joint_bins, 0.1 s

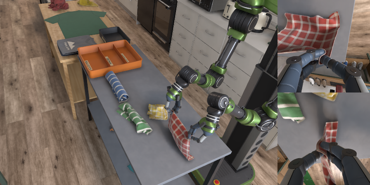R joints -16 14 111 -6 -82 -157, 575 -70 182, 5 17 -98, -100 8 -4, 0, tips 0 -3 145, 12 2 146, -12 5 147. L joints -16 10 115 -33 -101 -90, 574 122 181, 39 -25 -89, 23 96 -17, 0, tips 0 1 140, 12 -7 145, -12 -4 144. Torso joints 688. Base. Camera 1160 633 1083, -35 -67 -65, -91 42 5

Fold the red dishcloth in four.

128 130 123 128 131 128 1 128 128 128 128 128 128 128 128 128 129 131 121 130 128 128 0 128 128 128 128 128 128 128 128 128 128 128 128 128
